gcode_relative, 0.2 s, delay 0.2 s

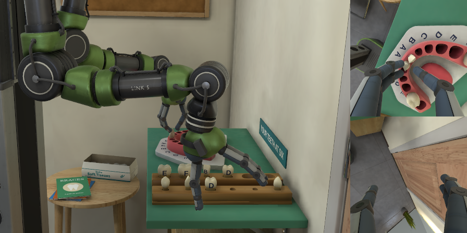R 488 -264 169, 50 -5 -87, 86 -9 50, 126, tips 0 -75 146, 12 74 147, -12 74 147. L 288 439 90, -2 6 -100, 86 52 1, 18, tips 0 18 146, 12 -17 147, -12 -17 147. Base. Camera 473 -1195 581, -10 96 -27, 99 11 2

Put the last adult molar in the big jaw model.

T2 G91 G1 X22.2 Y-53.9 Z1.1 A-1.1 B0.9 C-19.9 S48.4
